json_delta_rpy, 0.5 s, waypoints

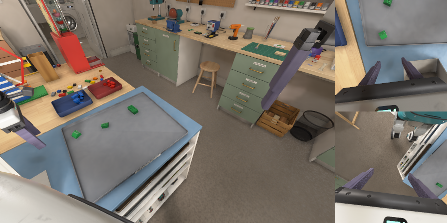R 410 -163 1188, 0 0 -100, 0 100 0, 128. L 251 614 916, -1 0 -100, -42 -91 0, 77. Base. Head 20 45. Camera 147 28 1368, 66 24 -71, 34 -94 0

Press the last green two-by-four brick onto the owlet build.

{"right": {"position": {"x": -0.1, "y": 0.1, "z": -0.2}}, "left": {"position": {"x": 175.4, "y": -98.0, "z": -26.2}, "rotation": {"roll": -0.4, "pitch": -0.5, "yaw": 0.5}}, "base": {"forward": 0.0, "left": -0.1, "turn_left": 0.0}, "head": {"pan": -0.1, "tilt": 0.0}}
